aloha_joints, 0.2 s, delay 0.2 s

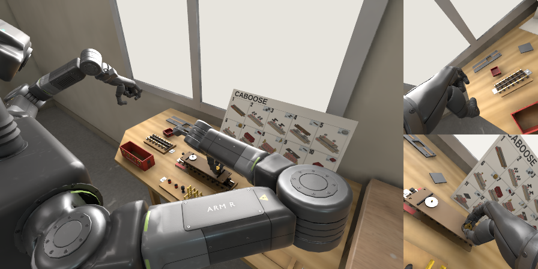R joints 101 45 -102 123 54 -73 82, 461 -130 75, -1 0 -100, 100 7 -1, 10, tips 15 32 123, 24 56 125, 6 58 125, -10 42 56, -22 42 51. L joints 78 72 -50 120 72 -86 43, 449 326 197, 0 0 -100, -100 0 0, 23, tips 17 -20 106, 17 -74 107, 6 -44 74, -10 -40 66, -21 -39 59. Torso joints 263. Base. Camera 26 -451 586, 62 55 -56, 65 -76 -3
[1.353, 1.265, -0.879, 2.091, 1.253, -1.509, 0.745, 0.24, 0.017, -0.020, 0.106, 0.017, -0.074, 0.107, 0.006, -0.044, 0.074, -0.010, -0.040, 0.066, -0.021, -0.039, 0.059, 1.761, 0.782, -1.783, 2.143, 0.936, -1.275, 1.426, 0.10, 0.015, 0.032, 0.123, 0.024, 0.056, 0.125, 0.006, 0.058, 0.125, -0.010, 0.042, 0.056, -0.022, 0.042, 0.051, 0.263, 0.000, 0.000, 0.000]

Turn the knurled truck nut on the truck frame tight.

[1.349, 1.266, -0.881, 2.092, 1.251, -1.505, 0.745, 0.25, 0.016, -0.020, 0.107, 0.017, -0.074, 0.107, 0.006, -0.044, 0.074, -0.010, -0.040, 0.066, -0.021, -0.039, 0.059, 1.759, 0.479, -1.779, 1.950, 1.136, -1.818, 2.270, 0.00, 0.016, 0.043, 0.120, 0.022, 0.050, 0.123, 0.006, 0.052, 0.122, -0.010, 0.043, 0.056, -0.021, 0.041, 0.051, 0.264, 0.000, 0.000, 0.000]
